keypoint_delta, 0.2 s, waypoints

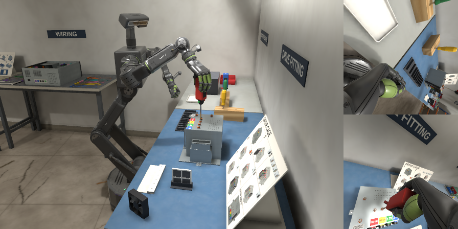R 137 344 1208, 1 100 3, 74 1 -67, 36, tips 15 18 124, 21 69 125, 4 69 124, -13 65 122, -28 65 109. L 16 564 1873, -6 -4 -100, -53 -84 7, 0, tips 15 -44 124, 21 -54 126, 4 -51 125, -13 -51 121, -28 -53 109. Base. Camera 676, -1 37 93, 100 3 0

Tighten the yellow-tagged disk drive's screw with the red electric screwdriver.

R500505499510501491487501511t504543485i499478492m500485494r500496499l500500500 L500500500500500499500500499t500496499i500503499m500501500r500500500l500500500 B500500500
